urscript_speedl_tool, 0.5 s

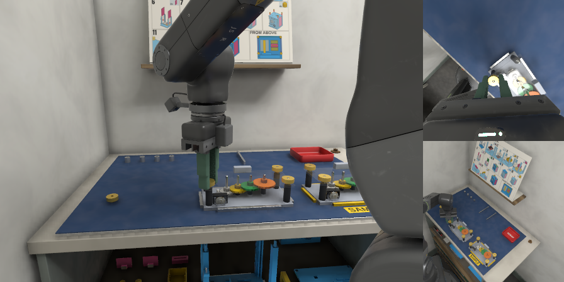R -7 204 483, 0 100 0, 49 0 87, 22. Base. Camera 1074, 0 25 97, 100 0 0

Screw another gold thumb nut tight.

speedl(in_tool([0.000, 0.000, 0.000, 0.00, 0.01, -1.85]), a=5)
rq_move(169)
set_base([0.000, 0.000, 0.000])
